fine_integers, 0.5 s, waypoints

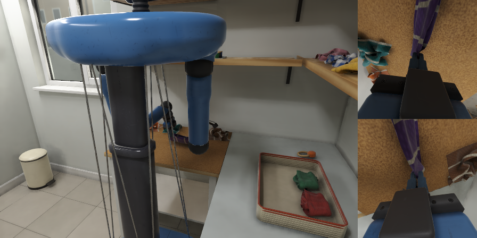R 473 -149 852, 27 0 -96, 96 -2 27, 8. L 475 76 852, 27 -1 -96, -96 3 -27, 4. Base. Camera -774 -432 1460, 88 32 -35, 33 -94 -2
47309,-14911,85161,20982,20574,2820,814,47504,7584,85187,-20463,21081,-2878,429,0,0,0

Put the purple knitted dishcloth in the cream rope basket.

47377,-14044,90389,21491,18654,3484,656,49337,8270,90393,-18786,21757,-4104,631,-6,10,1
